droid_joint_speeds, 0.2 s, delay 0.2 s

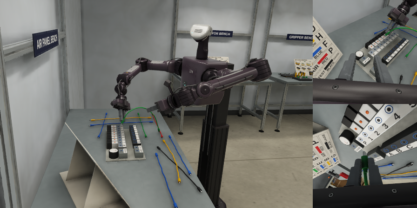R joints 88 47 -101 96 -39 18 24, 542 -53 160, 12 67 -73, -83 -34 -44, 12. L joints 13 114 -27 111 -4 47 -95, 498 311 346, 44 -76 -47, -87 -50 0, 33. Torso joints 768. Base. Camera 947 1416 742, -37 -88 -30, -93 38 5

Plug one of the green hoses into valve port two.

[-0.32, -0.15, 0.17, -0.18, 0.06, -0.22, 0.81, 1.00, 0.01, 0.00, -0.01, 0.01, 0.00, 0.00, 0.00, 0.70, 0.000, 0.000, 0.000, 0.00]
